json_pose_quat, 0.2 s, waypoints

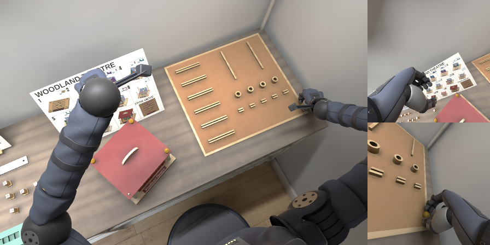R 335 -655 26, -9 -10 -99, 78 -63 0, 20, tips 15 30 124, 23 64 125, 6 64 125, -9 40 66, -22 39 59. L 610 25 446, 0 0 -100, -100 0 0, 30, tips 15 -24 124, 21 -69 126, 4 -69 125, -12 -70 122, -27 -72 109. Base. Camera 249 27 1083, 28 -19 -94, -56 -83 0
{"right": {"position": [0.335, -0.655, 0.026], "rotation": [0.029, 0.901, 0.429, -0.062], "gripper": 0.020, "thumb": [0.015, 0.030, 0.124], "index": [0.023, 0.064, 0.125], "middle": [0.006, 0.064, 0.125], "ring": [-0.009, 0.040, 0.066], "little": [-0.022, 0.039, 0.059]}, "left": {"position": [0.610, 0.025, 0.446], "rotation": [0.000, 0.707, -0.707, 0.000], "gripper": 0.030, "thumb": [0.015, -0.024, 0.124], "index": [0.021, -0.069, 0.126], "middle": [0.004, -0.069, 0.125], "ring": [-0.012, -0.070, 0.122], "little": [-0.027, -0.072, 0.109]}, "base": [0.000, 0.000, 0.000]}

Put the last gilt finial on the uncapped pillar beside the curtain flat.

{"right": {"gripper": 0.013, "thumb": [0.015, 0.034, 0.124], "index": [0.023, 0.062, 0.125], "middle": [0.007, 0.060, 0.125], "little": [-0.021, 0.039, 0.059]}, "left": {"gripper": 0.029}}
